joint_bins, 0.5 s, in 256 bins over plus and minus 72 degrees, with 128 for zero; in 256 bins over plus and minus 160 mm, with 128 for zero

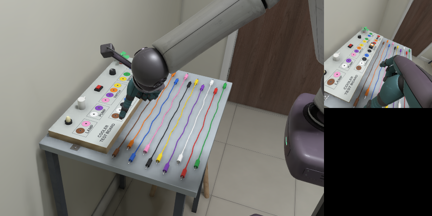R joints -31 35 -2 93 -46 64 151, 561 122 995, 34 0 -94, 1 -100 0, 72, tips 15 -12 123, 15 106 124, 6 43 74, -10 40 66, -21 39 60. Torso joints 702. Base. Camera 288 787 1534, 22 -76 -61, -94 -32 7

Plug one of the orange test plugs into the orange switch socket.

128 128 129 128 128 128 129 190 128 128 128 128 128 128 128 128 128 128 128 128 128 128 128 105 128 128 128
